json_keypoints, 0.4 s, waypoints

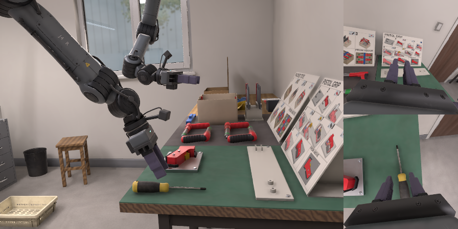R 250 -256 65, 40 15 -91, 36 -93 0, 44. L 215 110 282, 99 -1 -14, 0 -100 2, 18. Base. Camera 632 -926 350, -45 88 -17, 90 44 -6
{"right": {"points": [202.5, -274.7, 173.2, 238.3, -226.3, 64.6, 261.6, -286.2, 64.5]}, "left": {"points": [95.9, 111.1, 298.2, 214.7, 91.5, 282.2, 214.8, 129.5, 281.5]}, "base": [0.0, 0.0, 0.000]}

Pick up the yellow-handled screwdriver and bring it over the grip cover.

{"right": {"points": [204.1, -274.9, 155.4, 237.8, -227.1, 45.9, 261.1, -287.0, 45.7]}, "left": {"points": [96.0, 111.1, 298.3, 214.7, 72.4, 282.5, 215.0, 148.5, 281.2]}}
